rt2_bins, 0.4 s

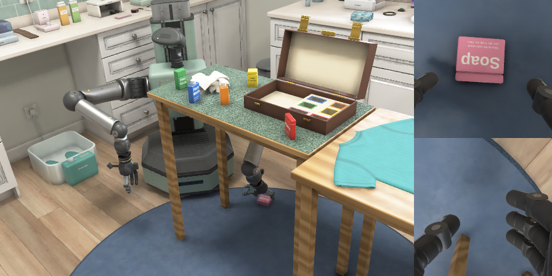R 443 -295 267, 0 0 -100, -99 16 0, 47, tips 0 -33 145, 23 31 147, 0 31 147, -23 31 147. L 395 374 77, -44 28 -85, 54 84 0, 90, tips 0 55 145, 23 -101 131, 0 -53 146, -23 -101 131. Base. Camera 2188 10 1462, -87 5 -49, 9 99 -8

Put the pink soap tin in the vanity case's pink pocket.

0 128 128 128 128 128 128 161 128 128 128 128 128 128 128 128 128 128 128 128 130 127 125 130 131 128 72 128 128 128 128 128 128 128 128 128 128 128 128 128 128 128
